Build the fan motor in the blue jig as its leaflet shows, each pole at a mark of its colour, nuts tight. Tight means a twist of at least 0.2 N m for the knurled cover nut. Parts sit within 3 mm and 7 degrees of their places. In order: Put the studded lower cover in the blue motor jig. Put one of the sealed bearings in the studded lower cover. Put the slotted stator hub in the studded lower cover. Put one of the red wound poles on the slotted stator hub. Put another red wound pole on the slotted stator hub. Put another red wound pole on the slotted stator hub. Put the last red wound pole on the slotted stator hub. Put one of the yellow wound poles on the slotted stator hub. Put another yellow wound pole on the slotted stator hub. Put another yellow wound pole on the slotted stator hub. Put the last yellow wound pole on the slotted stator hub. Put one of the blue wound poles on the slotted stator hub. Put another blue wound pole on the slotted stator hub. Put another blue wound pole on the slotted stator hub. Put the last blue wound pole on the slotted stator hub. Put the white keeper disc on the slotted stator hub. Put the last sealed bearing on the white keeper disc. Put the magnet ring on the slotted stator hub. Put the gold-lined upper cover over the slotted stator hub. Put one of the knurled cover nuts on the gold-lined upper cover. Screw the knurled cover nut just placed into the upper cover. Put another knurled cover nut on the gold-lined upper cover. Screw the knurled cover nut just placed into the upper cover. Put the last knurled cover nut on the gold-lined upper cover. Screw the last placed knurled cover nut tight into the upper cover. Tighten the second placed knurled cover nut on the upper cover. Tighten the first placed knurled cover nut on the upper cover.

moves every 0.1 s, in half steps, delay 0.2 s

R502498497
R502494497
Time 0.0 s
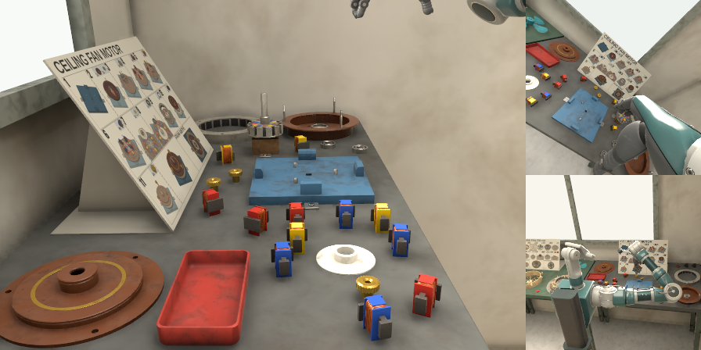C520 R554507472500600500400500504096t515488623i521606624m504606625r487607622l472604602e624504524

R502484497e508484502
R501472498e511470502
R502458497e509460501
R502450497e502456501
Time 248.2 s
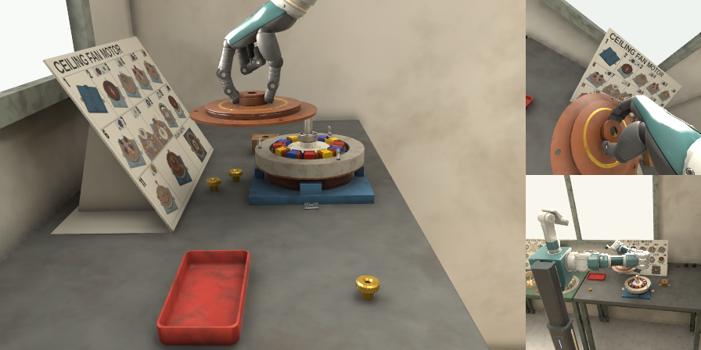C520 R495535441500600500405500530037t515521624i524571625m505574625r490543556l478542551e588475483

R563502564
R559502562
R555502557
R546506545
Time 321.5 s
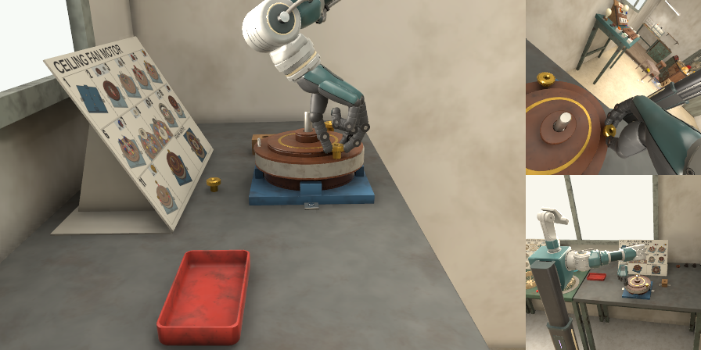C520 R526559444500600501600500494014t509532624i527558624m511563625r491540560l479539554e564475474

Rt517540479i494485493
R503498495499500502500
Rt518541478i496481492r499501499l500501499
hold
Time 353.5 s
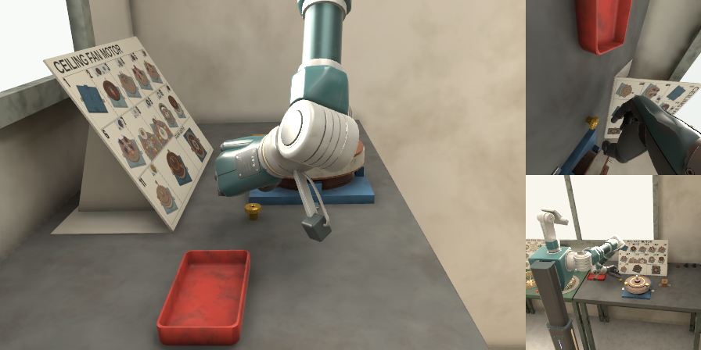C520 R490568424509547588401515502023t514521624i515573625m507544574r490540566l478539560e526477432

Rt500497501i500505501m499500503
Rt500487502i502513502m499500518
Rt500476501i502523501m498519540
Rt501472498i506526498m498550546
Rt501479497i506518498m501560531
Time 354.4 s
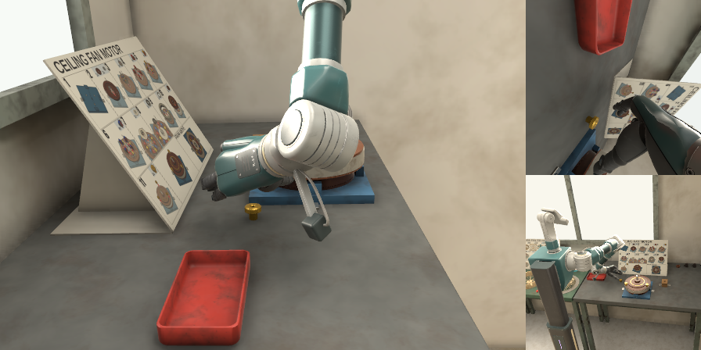C520 R490568424509547588401515502096t515489623i523605625m506599626r490540566l478539560e526477432

R503484499492504502500t500511502i500492501m500492500
R502474501482506503500t500516502i500487501m500488500
R500480504468510507500t500516501i500486501m500488500
R501496505456516509500t500511500i500489500m500489500
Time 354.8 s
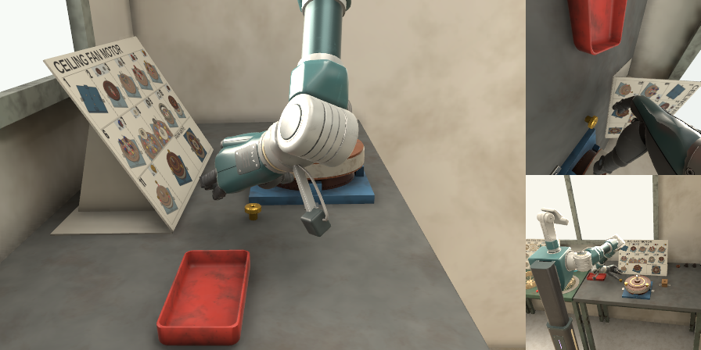C520 R490566424510552585401514503087t515497625i524597626m506599626r490540566l478539560e527474435

R502504508443520511500t499510500i500489500m500488500
R501508510435522516500t499512500i500490500m500488500
R502510513431524520500t500512500i500489500m500488500
R505514512432524521500t500500499i500500499m500499500
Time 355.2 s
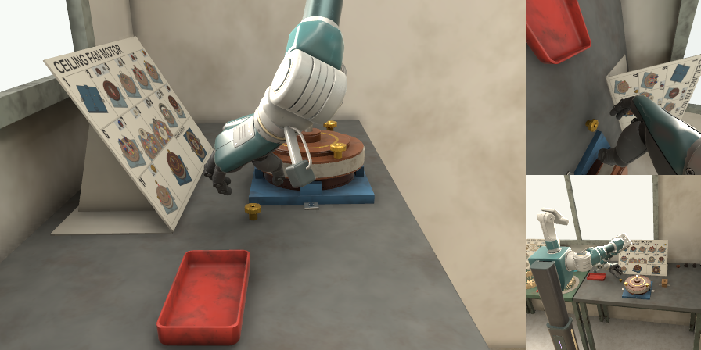C520 R490567425514577562401510510061t515509625i524585626m506586625r490540566l478539560e533471446

R505514512437522521500t501504499i500497499m500497499r500500499l500500499
R504512509444518521500t500501500i500496500m500496500r500500501l501500500
R503508506458514517500t500504500i500495500m500495500r500500501
R505508503472510512500t500503500i500496500m500496500r500500501
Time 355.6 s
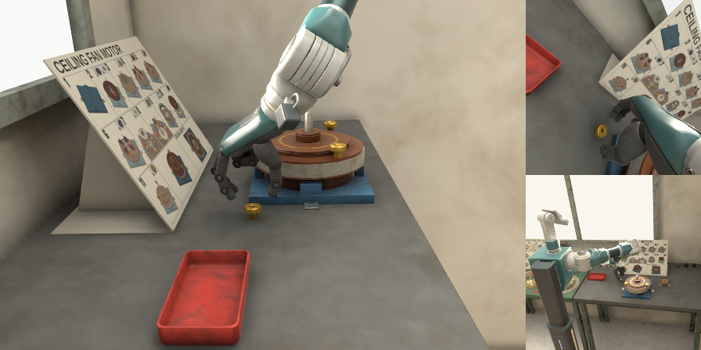C520 R490571427505599513403502525046t515517624i524578625m506578625r490540566l479539559e553474467

R503504499487506506500t500505500r500500499
R503500499496502502500t500501500r500500499
R501498498t500503500i500499500m500498500
Rt500499500m500499500
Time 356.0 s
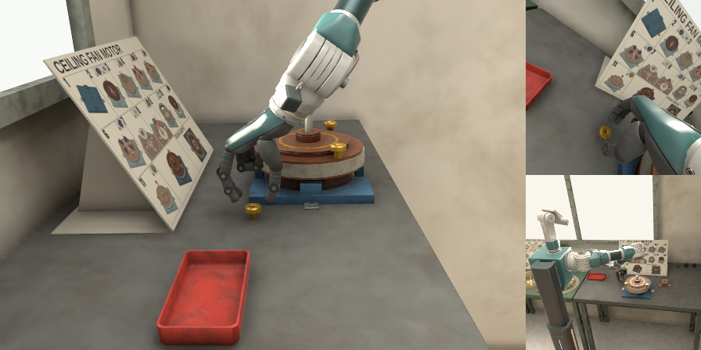C520 R490572427500600500404500530039t515521624i524574625m506575625r490540566l479539560e558475470

R501502498t500502500i500498500m500498500
R501510498t500504500i500496500m500495500
R502520497
R502524497t500504500i500496500m500495500
R501520498t500504500i500496500m500495500
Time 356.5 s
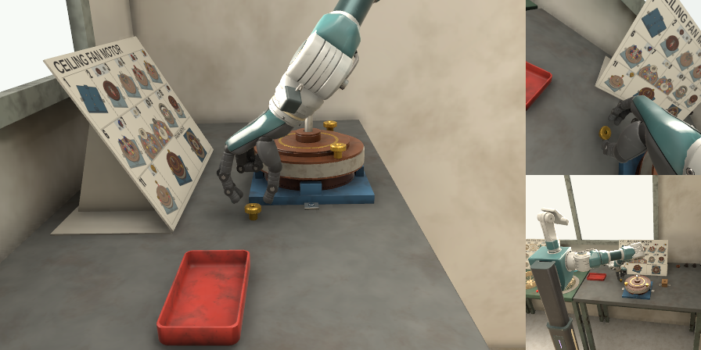C520 R490574427500600501404500530033t515523624i524571625m506571625r490540566l479539560e558477470

R501510498i500496500m500495500
Rt500504500i500496500m500495500
Rt500504500i500496500m500495500
R503500499t500504500i500496500m500495500
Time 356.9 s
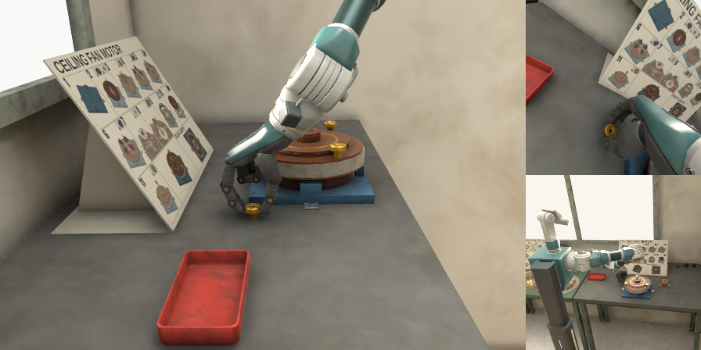C520 R490577427500600501404500529023t515527624i524566625m506565625r490540566l479539560e557478469

Rt499499500i500496500m500501500
Rt500506498i500499499m500498498
Rt501514496i499497498m500495497r500500497l500500498
R502496501t502517495i499496498m500493497l500500497
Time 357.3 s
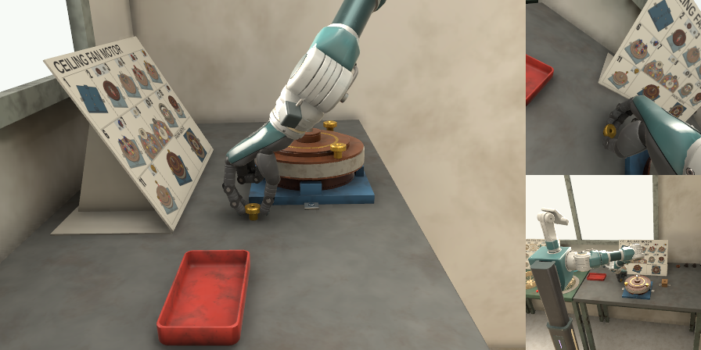C520 R490577427500600501404500530020t515528625i524563625m506562626r490540566l479539560e557478469

R502478513500510500500t501512497m500495498r500500497l501500497
R504458530500524500500m500494498r500500497l501501497
R507434557499546502500i499494499r500500497
R510420579500564500500t501512497r500500497l500500498
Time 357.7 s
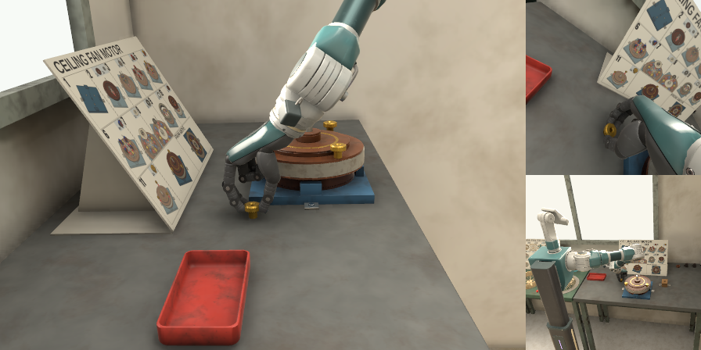C520 R490575429500600501406500534018t515531624i524564625m506562625r490540563l479539557e559476471

R509414593500576500500t501514496i499493498m500493497r500500497l500500498
R509420597500580500500t501516495i499492498m499492497l500500498e523466516
R509430597501580498500r500501498l500501498
R509444593501576498500
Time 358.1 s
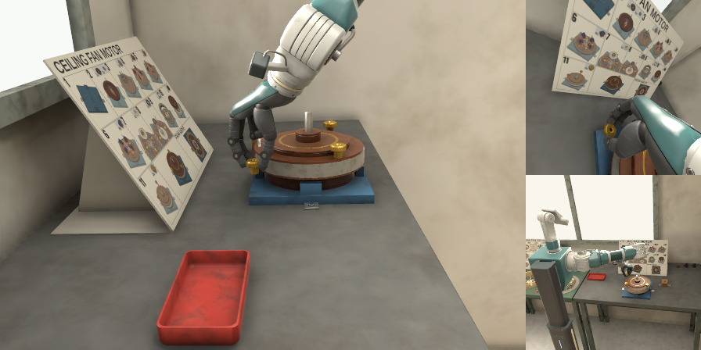C520 R492559446500600500432500573018t515531624i524564625m507562625r491540559l479539554e566470475

R509472577503562499500t502515495r499501498l500501499
R508498555502546501500
R505508528500524500500
R502508508r500502499l500501499
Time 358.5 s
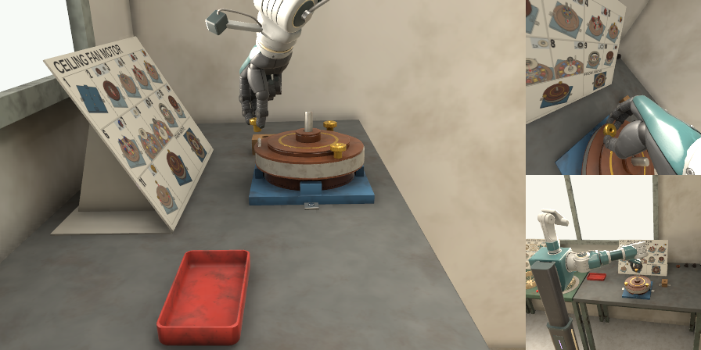C520 R494550464500600500474500597017t516531624i524564625m505562625r490541557l479541552e567468476

R501504498503500499500
R502502497503500499500
hold
hold
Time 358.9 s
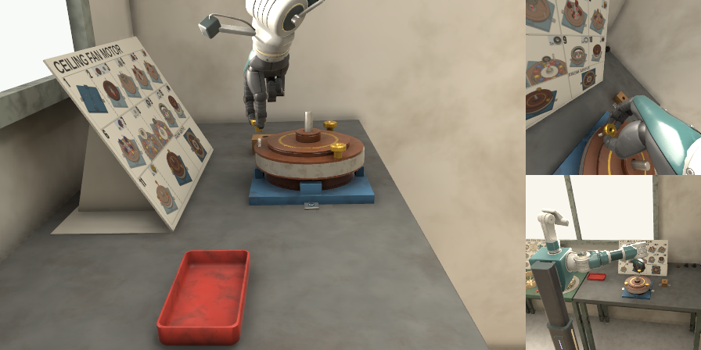C520 R494552466500600500481500598017t516531624i524564625m505562625r490542556l478542551e566469475

hold
R502504497
R503508495
R503510495
R502510497
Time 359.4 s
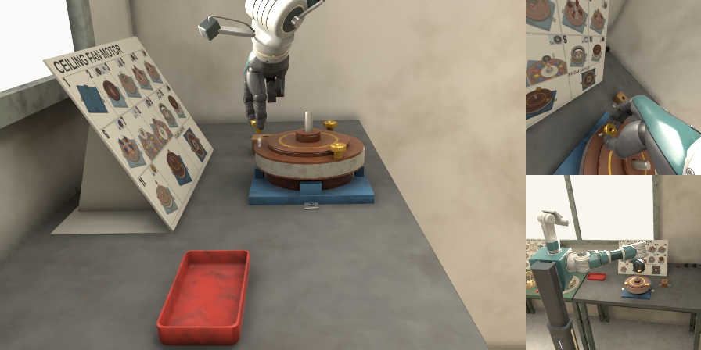C520 R494553466500600500481500598017t516531624i524564625m505562625r490543556l478542551e566469475

R503512499
R503512499
R503510499t500515495i498491497
R502508497
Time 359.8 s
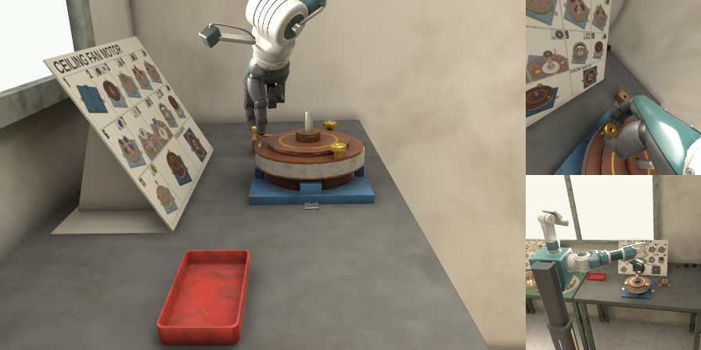C520 R494556466500600500481500598017t516531624i524564625m505562625r490543556l478542551e565470475

R502508497
R502506497
R502504497
hold
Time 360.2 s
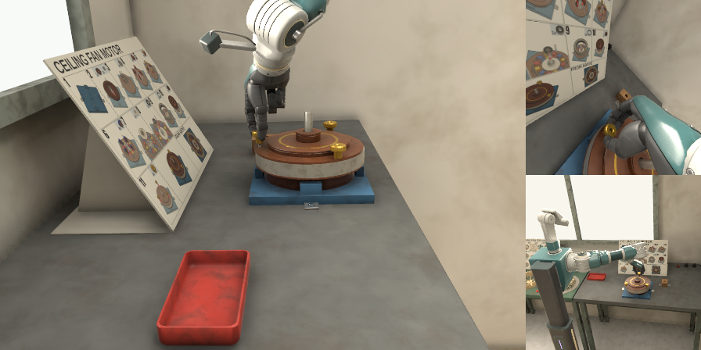C520 R494558466500600501481499598017t515531624i523564625m505562625r490543556l478542551e564471475

hold
Rt501507498i500496499m500497499
Rt500499500i500499500m500499500
Ri500501500m500501500
Rt500499500i500502500m500502500
R502498492t500498500i500502500m500502500
R502494489t500497500i500503500m500503500
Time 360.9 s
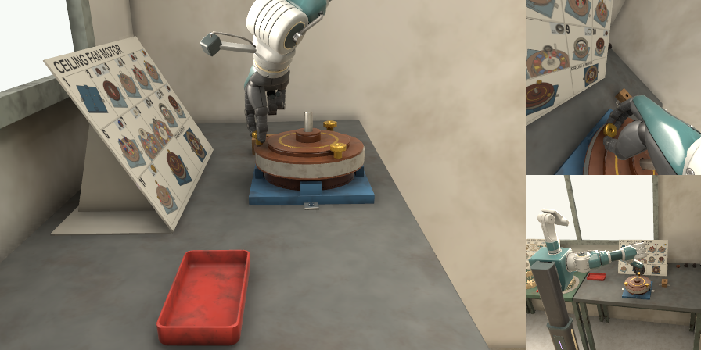C520 R494558466500600501481499598021t515529624i523566625m505563625r490543556l478542551e564471474

R502494489t500491500i500509500m500511500r500500503l500499503
Rt500490500i500512499m501514499r500499504
Ri500510499m501513499r500498507l501498506
Ri500503500m501504500
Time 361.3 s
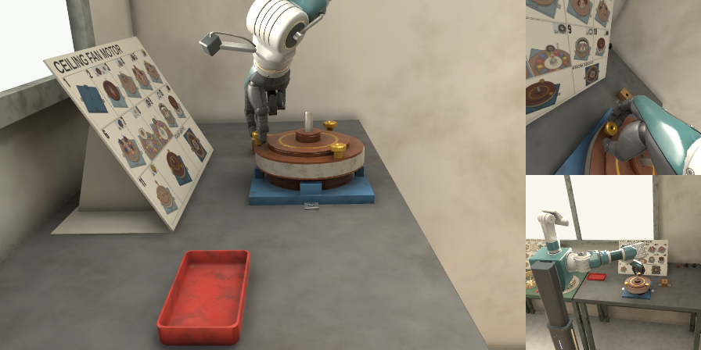C520 R494558465500600500481500598033t515523624i524572625m505571625r490542558l478541552e564471474

R503498499i500498501m500499501r500500503l500500503
R504498493m500497501r500500502l500500502
R510498487499500502500r500500502l500500502
R527498485m500499500
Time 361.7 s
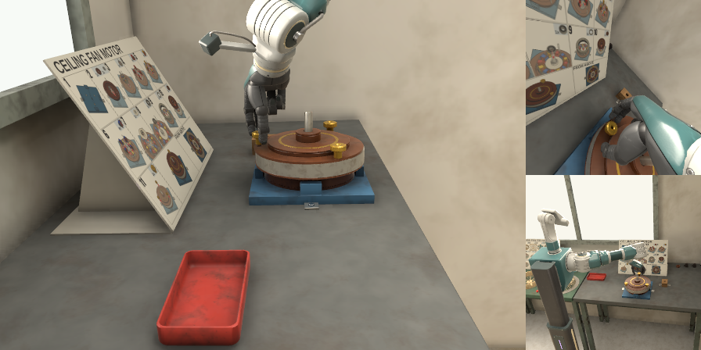C520 R494558464500600500481500598045t515518624i524577626m506577625r490541564l478540558e564471474

R543498490r500500502
R544500484
R530500471i499494499
R504498465i500495499
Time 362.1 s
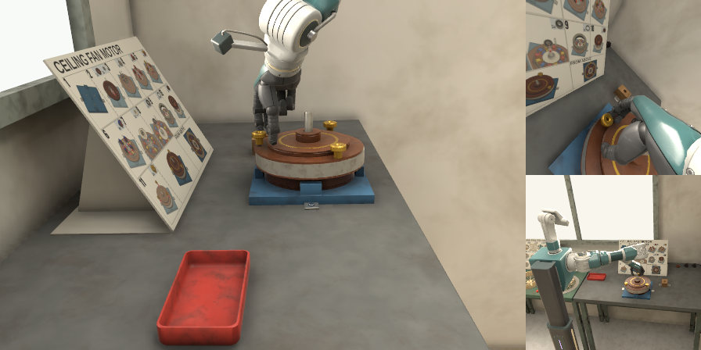C520 R500558462499600500481500598045t515517624i524579626m506577625r490541566l478540559e568471476

R477500468
R456500477i501500500
R440500484
R442500501i502507502
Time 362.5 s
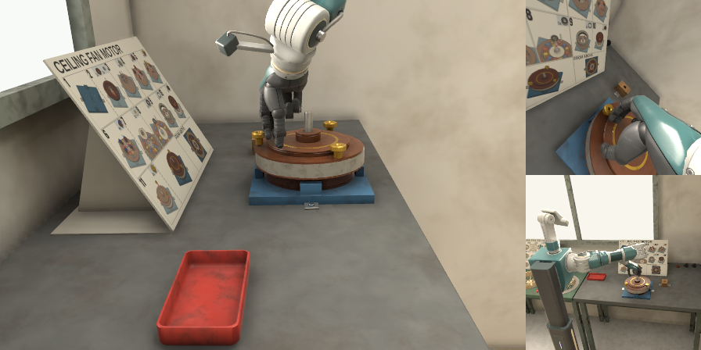C520 R498557456499600500481500598041t515517624i522569624m506577625r490541566l478540559e563472474

R448502514i501506501
R474506529i500502500m502510502
R502506536m502511503
R531500530i500499500m501509502e528490519
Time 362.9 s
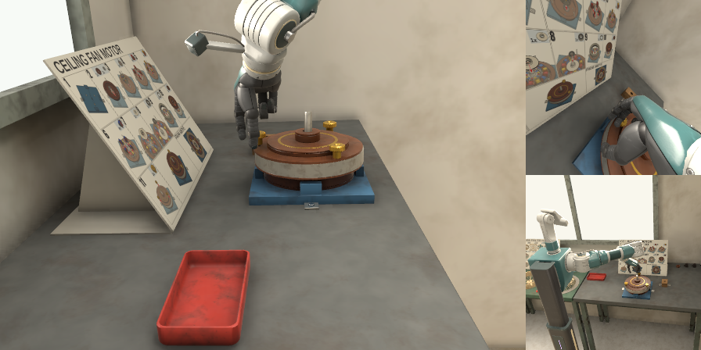C520 R488558457500600500481500598042t515518624i524577626m506572624r490541566l478540559e558472470

R548496516
R556496507
R555498501m499496500
R545500486i498495499m499496499
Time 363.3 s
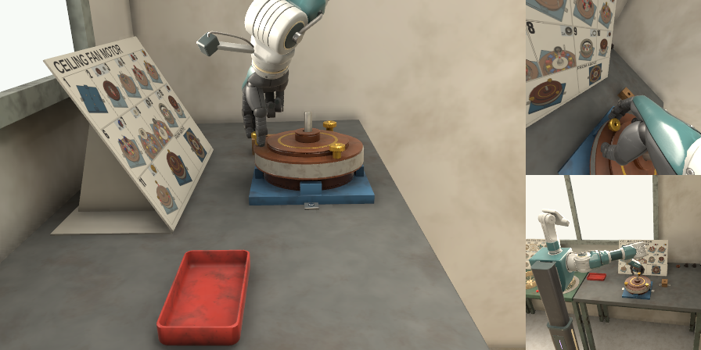C520 R496558462499600500481500598049t515518624i525581626m507581626r490541566l478540559e565471475

R528500472i498493499m499496499
R502500469i499495499
R479500469i500498500
R458498476i500501500m500499500
